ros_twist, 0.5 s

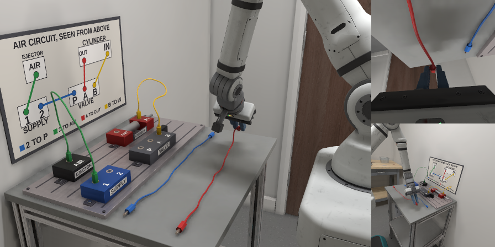R 416 -229 68, 2 -66 -75, 100 -6 7, 14. Base. Camera 110 782 495, 41 -84 -37, -90 -43 -1

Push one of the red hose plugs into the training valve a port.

twist: {linear: {x: 0.053, y: 0.053, z: 0.076}, angular: {x: 0.52, y: -0.34, z: -0.37}}
gripper: {position: 0.000}
cmd_vel: {linear: {x: 0.000, y: 0.000}, angular: {z: 0.000}}
